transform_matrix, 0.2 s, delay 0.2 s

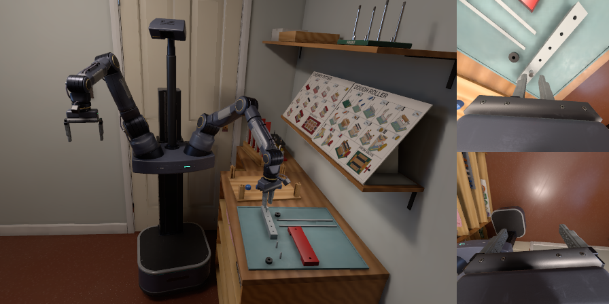R 363 -399 349, 0 0 -100, 0 -100 0, 110. L 592 363 87, 0 0 -100, 34 -94 -1, 25. Base. Camera 1605 -179 772, -88 29 -37, 29 95 7
right matrix: 1.000 0.000 -0.001 0.363 0.000 -1.000 0.001 -0.399 -0.001 -0.001 -1.000 0.349; gripper: 0.110
left matrix: 0.941 0.340 -0.004 0.592 0.340 -0.941 0.005 0.363 -0.003 -0.006 -1.000 0.087; gripper: 0.025
base: 0.000 0.000 0.000

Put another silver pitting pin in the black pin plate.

right matrix: 1.000 -0.001 -0.001 0.363 -0.001 -1.000 0.000 -0.399 -0.001 0.000 -1.000 0.349
left matrix: 0.940 0.340 0.001 0.591 0.340 -0.940 0.000 0.365 0.001 0.001 -1.000 0.087
